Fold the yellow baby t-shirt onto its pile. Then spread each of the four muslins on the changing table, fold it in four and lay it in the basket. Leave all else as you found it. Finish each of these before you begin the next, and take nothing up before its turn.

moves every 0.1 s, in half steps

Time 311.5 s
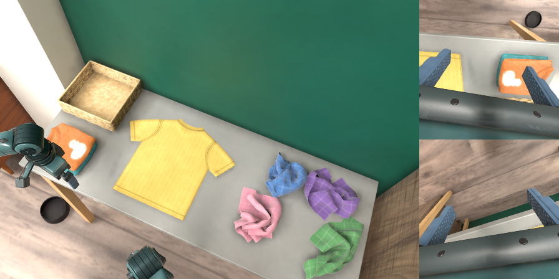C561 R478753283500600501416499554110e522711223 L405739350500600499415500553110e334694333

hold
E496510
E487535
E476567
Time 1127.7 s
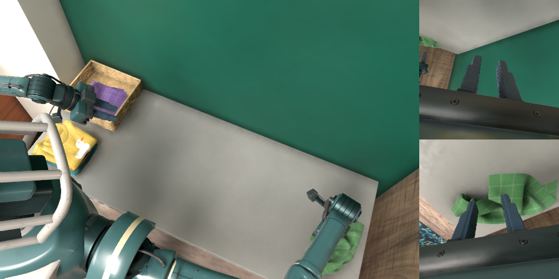C561 R600757315506600498568498574037e546694262 L442726396574567510486501599025e327691395

R504504502503532499500
R502502501503530499500
R502502501502530501500
R504504500502532501500
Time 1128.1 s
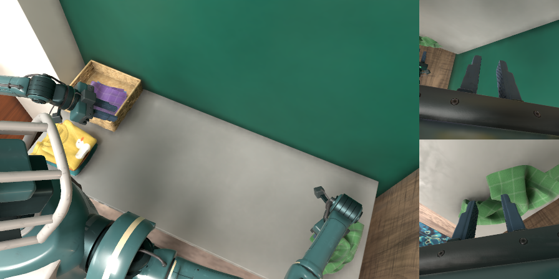C561 R601758315505600498583497556037e546694262 L442726396574567510486501599025e327691395

R504506502503532499500
R504506502501530498500
R502504501501530498500
R502506501503532499500
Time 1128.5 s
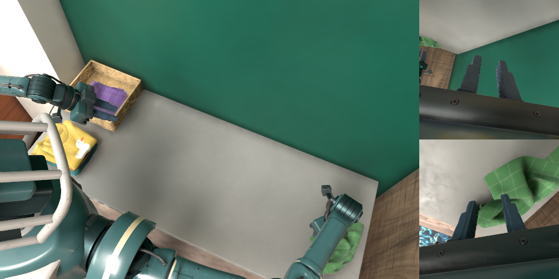C561 R601759315505600498594496535037e547695263 L442726396574567510486501599025e327691395

R504506500503532499500
R504506500502532501500
R504504502502532501500
R502504501503532499500e503496504
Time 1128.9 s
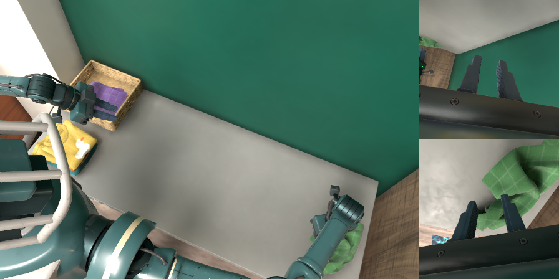C561 R602760316504600498599496510037e547695264 L442726396574567510486501599025e327691395

R502506501503530499500
R503506499502530501500
R504508500500532500500
R504506502501534498500
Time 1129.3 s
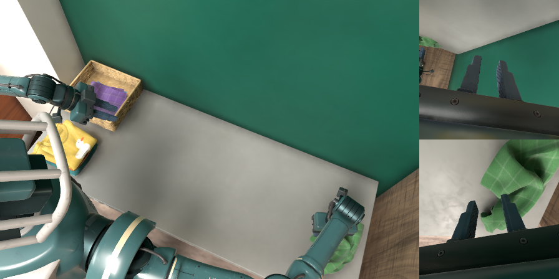C561 R603762316504600498599496486037e547695265 L442726396574567510486501599025e327691395

R502506501503532499500
R502506501503532499500
R504506502502532501500
R504506502502532501500
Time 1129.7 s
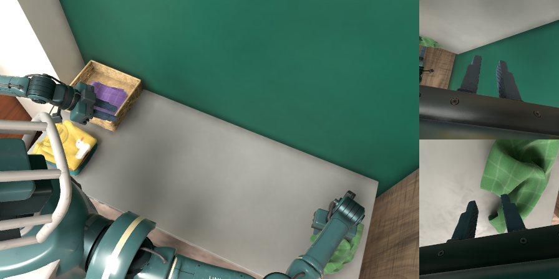C561 R604763316503600499593497463037e547696266 L442726396574567510486501599025e327691395

R503508499500532500500
R503508499501532498500
R502506501503532499500
R502506501502532501500
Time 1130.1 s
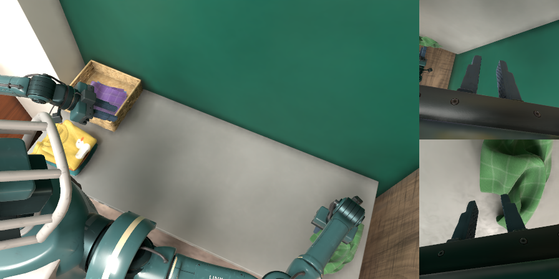C561 R604764316503600499581497441037e547696267 L442726396574567510486501599025e327691395

R502508501500534500500
R502508501500534500500
R503508499502532501500
R503508499502532501500e503496504
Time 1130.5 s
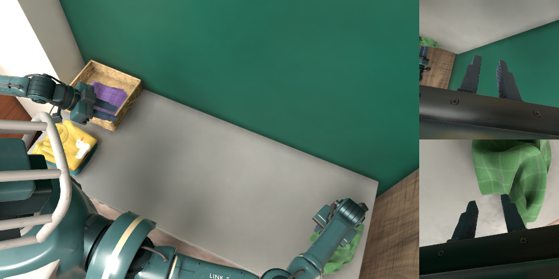C561 R605766316502600499563498423037e548697268 L442726396574567510486501599025e327691395

R502510501501534498500e501494503
R504508502501534498500
R502510501502532501500
R502510501502532501500
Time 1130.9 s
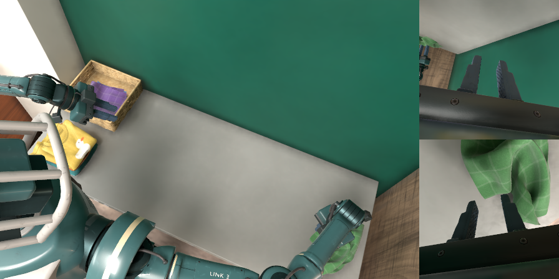C561 R605768316502600500542499409037e548696269 L442726396574567510486501599025e327691395

R502510501500534500500
R503510499500534500500
R502510501502534501500
R500510500502534501500
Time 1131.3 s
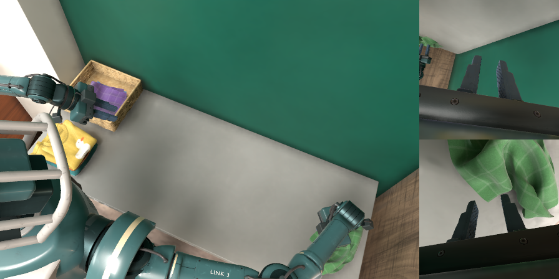C561 R605770316501600500517500401037e548697270 L442726396574567510486501599025e327691395

R502510501500534500500
R503512499500534500500
R502512501502534501500
R502510501502532501500
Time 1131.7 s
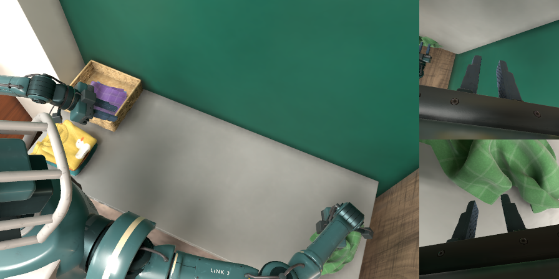C561 R606773316500600501491501400037e548698272 L442726396574567510486501599025e327691395

R500506500500518500500
hold
hold
R500500500500500500500
hold
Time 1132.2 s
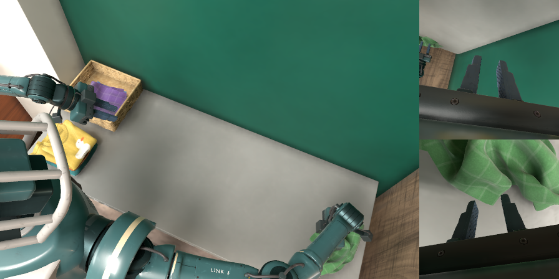C561 R606774316500600500486500401037e548698272 L442726396574567510486501599025e327691395

R500508500
R500518500
R501524498
R503524499
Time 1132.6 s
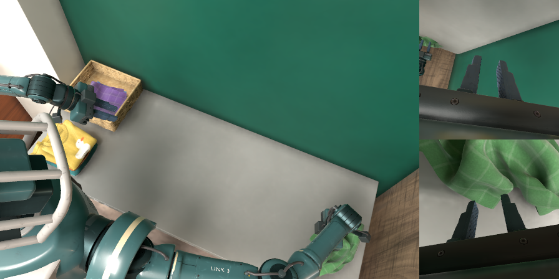C561 R606777316500600500486500401037e548699273 L442726396574567510486501599025e327691395

R502522501
R499522502
R500522500
R501520498
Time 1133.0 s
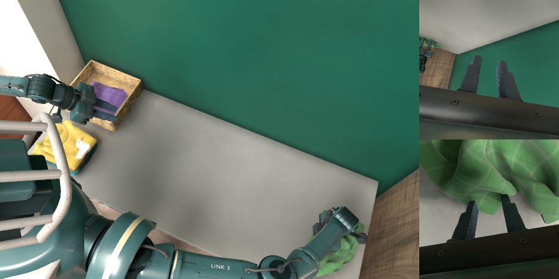C561 R606782316500600500486500401037e548701275 L442726396574567510486501599025e327691395

R501512498
R500504500
hold
hold
R500506500500500500490
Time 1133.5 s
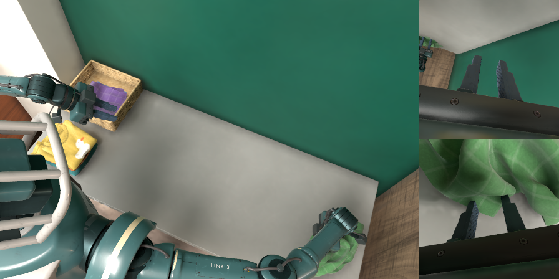C561 R606783316501600500486500401036e548702275 L442726396574567510486501599025e327691395

R500506500500500500490 L502500501
hold
hold
R499506502501500503495
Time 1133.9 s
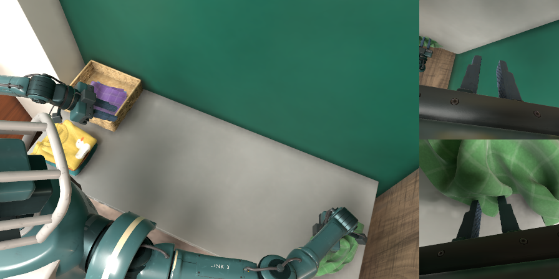C561 R606783316501600500486500401023e548702275 L442726396574567510486501599025e327691395

hold
hold
R499506502500498500500
R499506502500498500493
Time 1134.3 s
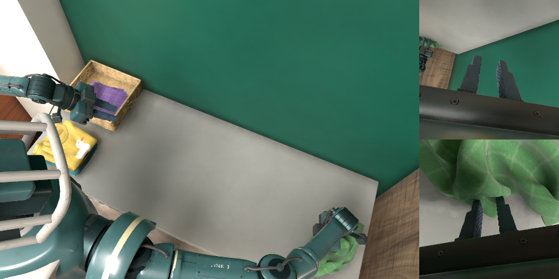C561 R606783316500600500486500401018e548702276 L442726396574567510486501599025e327691395

hold
hold
hold
R499506502502500501495
hold
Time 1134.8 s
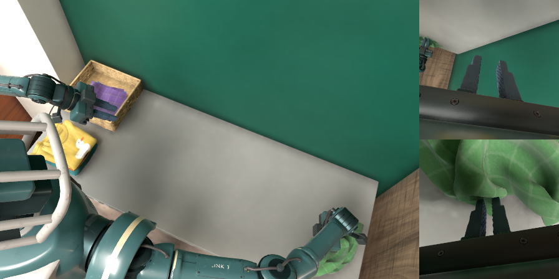C561 R606783316500600500486500401011e548702276 L442726396574567510486501599025e327691395

hold
hold
R499506502500500500497
R499508502500500500506
hold
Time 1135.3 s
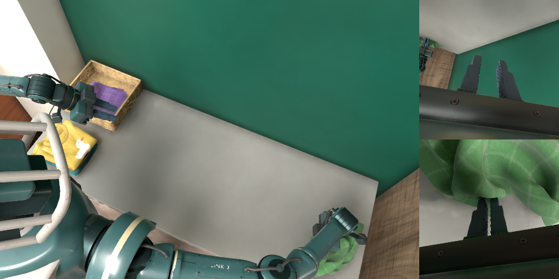C561 R606783316501600500485500401007e548702275 L442726396574567510486501599025e327691395

hold
R499506502499498502497
hold
hold
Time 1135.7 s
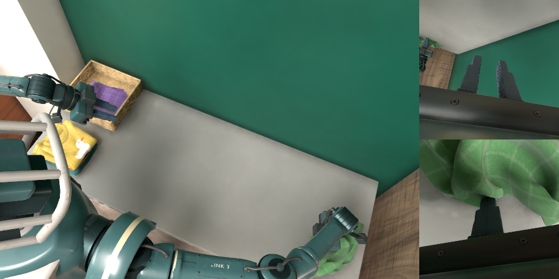C561 R606783316501600500486500401000e548702276 L442726396574567510486501599025e327691395

R500508500502500501507
hold
hold
hold
hold
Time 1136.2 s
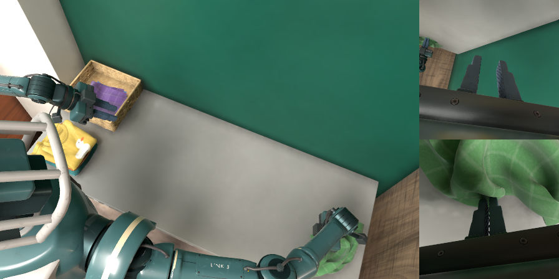C561 R606783316501600501486501401004e548702276 L442726396574567510486501599025e327691395

R498508499499500502495
hold
hold
hold
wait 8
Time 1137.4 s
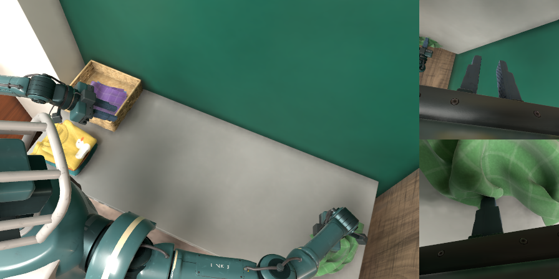C561 R606783316500600500486500401000e548702276 L442726396574567510486501599025e327691395

R497492501
R497476501
R499462502500500500500
R497462501
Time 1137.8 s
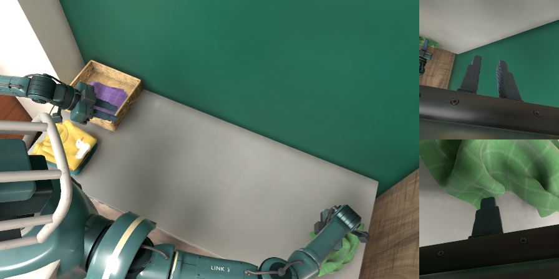C561 R606777316500600500486500401000e548700274 L442726396574567510486501599025e327691395

R499478502
R500494500
hold
hold
R500498504500500500513
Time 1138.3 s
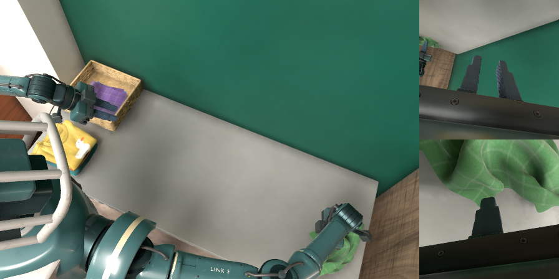C561 R606775316500600500486500401000e548699273 L442726396574567510486501599025e327691395

R501496507500500500527
R500496509
R498496508500500500533
R500494509
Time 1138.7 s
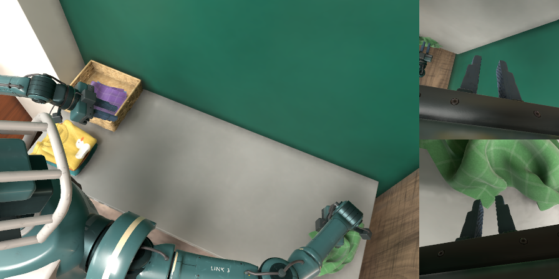C561 R606774318500600500486500401025e548699274 L442726396574567510486501599025e327691395

R500494509
hold
R499500502
hold
hold
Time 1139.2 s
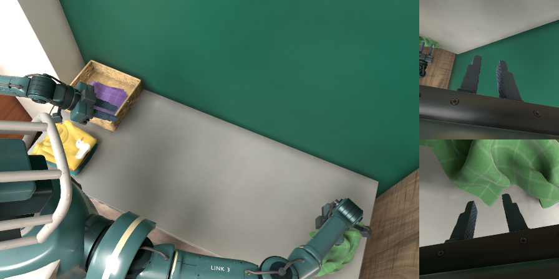C561 R606773319500600500486500401040e549699274 L442726396574567510486501599025e327691395

R500500500500484500500
R502500501500468500500
R503500499500462500500
R503500499500462500500
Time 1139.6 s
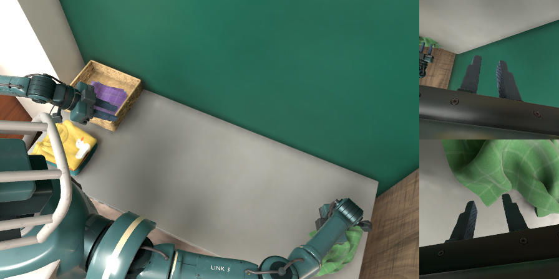C561 R606773319500600500508500400040e549699275 L442726396574567510486501599025e327691395

R503500499500464500500
R502500501500466500497
R502500501500466500500
R500500500500466500500
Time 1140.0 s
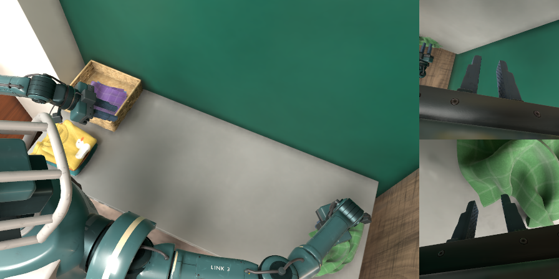C561 R606773319500600500534500406037e549700275 L442726396574567510486501599025e327691395

R501500498500468500500
R503500499500470500500
R502500501499470502500
R502502501499470502500
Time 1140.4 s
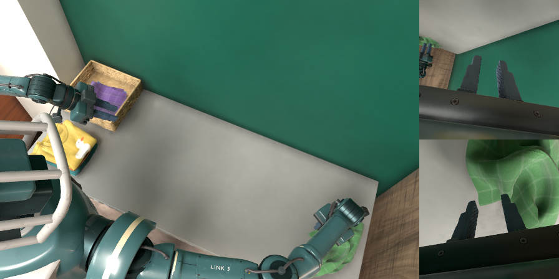C561 R607773319500600500555500417037e549700275 L442726396574567510486501599025e327691395

R502502501500472500500
R500500500500472500500
R500500500500474500500
R500500500500474500500
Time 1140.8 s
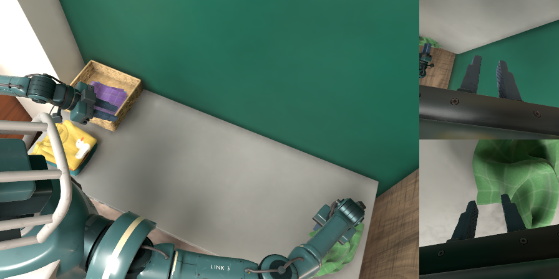C561 R607774319500600500571500430037e549700276 L442726396574567510486501599025e327691395

R502500501500476500500e501496503
R503500499500476500500
R502500501500478500500
R500502500500478500497
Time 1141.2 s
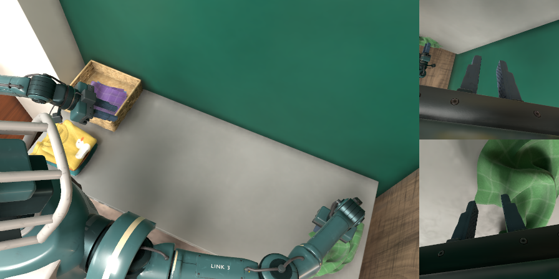C561 R607774319500600500583500444037e549700276 L442726396574567510486501599025e327691395

R500502500500480500500
R500500500500482500500
R500500500499482502500
R500500500499482502500
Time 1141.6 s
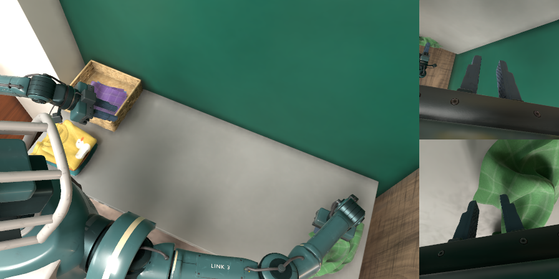C561 R607774319500600500590500456034e549700276 L442726396574567510486501599025e327691395

R502502501502484501500
R503502499500486500500
R501500498500488500500
R500500500500488500500
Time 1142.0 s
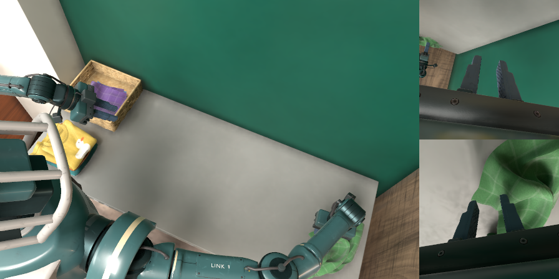C561 R608774319500600500594500466034e549700277 L442726396574567510486501599025e327691395

R500500500500490500500
R500502500500490500500
R500502500500492500500
R500500500500494500500
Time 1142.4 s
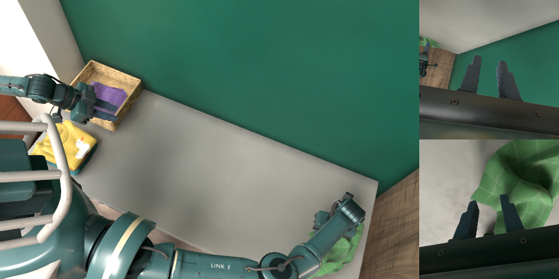C561 R608774319500600500596500472034e549700277 L442726396574567510486501599025e327691395

R500500500500494500500
R500502500500496500500
R500502500500496500500
hold
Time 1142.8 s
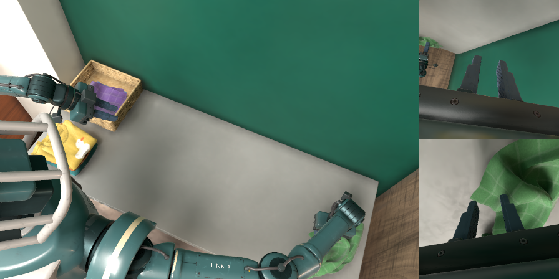C561 R608775319500600500597500476034e549700277 L442726396574567510486501599025e327691395

R500504500
R500508500
R500514500
R500518500
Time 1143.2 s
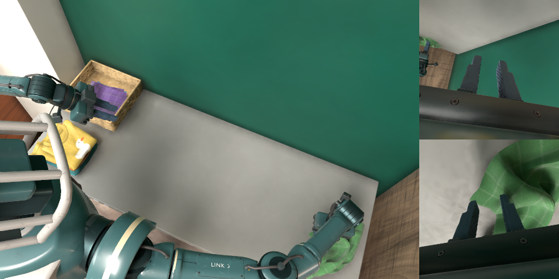C561 R608777319500600500597500476034e549701277 L442726396574567510486501599025e327691395

R500522500
R500524500
R500526500
R500524500
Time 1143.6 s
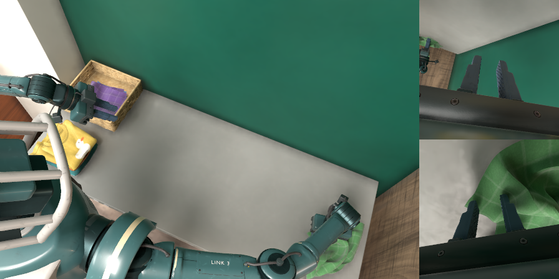C561 R608782319500600500597500476034e549703279 L442726396574567510486501599025e327691395

R501514498
hold
hold
R500504500500500500490
R500506500500500500490
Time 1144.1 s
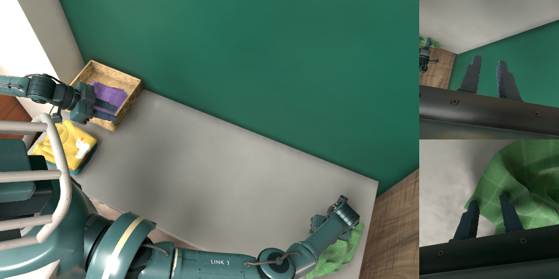C561 R608783319500600500597500476028e549704280 L442726396574567510486501599025e327691395

hold
hold
R497506501499500502496
hold
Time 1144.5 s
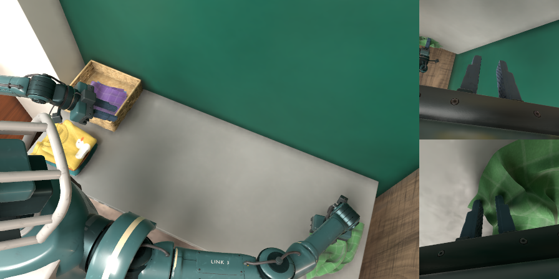C561 R608783319500600500597500475020e549704280 L442726396574567510486501599025e327691395

hold
R500506500500500500494
hold
hold
hold
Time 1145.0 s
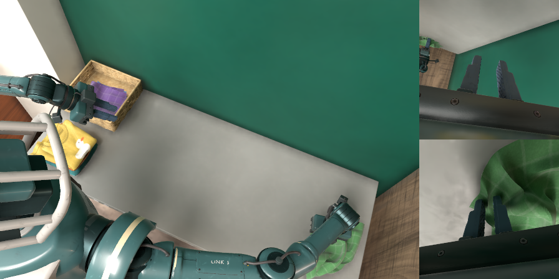C561 R608783319501600500597500475015e549704280 L442726396574567510486501599025e327691395

R498506499499500502496
hold
hold
R497506501502500501497
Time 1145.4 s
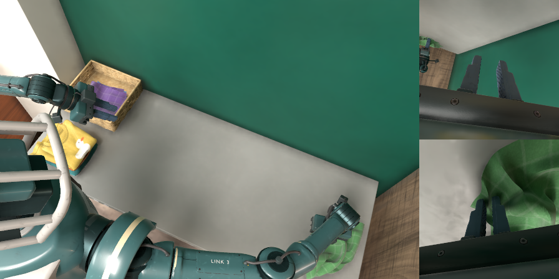C561 R608783319500600500597500475008e549704280 L442726396574567510486501599025e327691395

hold
hold
hold
R500506500499500502497
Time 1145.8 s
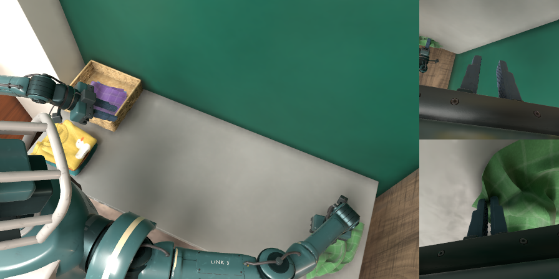C561 R608783319500600501597500475003e549704280 L442726396574567510486501599025e327691395

hold
R500508500500500500505
hold
R500506500500500500495
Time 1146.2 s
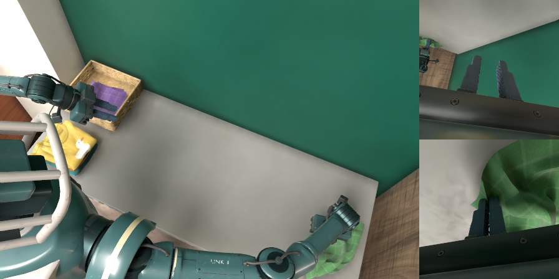C561 R608783319500600500597500475004e549704280 L442726396574567510486501599025e327691395

hold
hold
hold
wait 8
R495468502500496500500
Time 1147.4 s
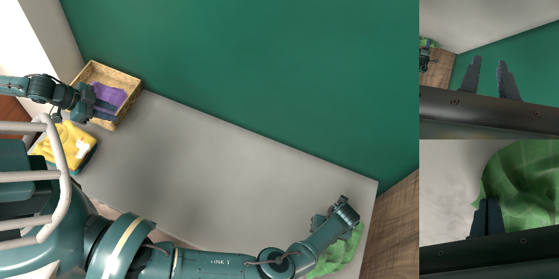C561 R608782319500600500597500476002e549704280 L442726396574567510486501599025e327691395

R490428507500492500500
R487408509500492500500
R483412512499490502500
R482418516500488500500
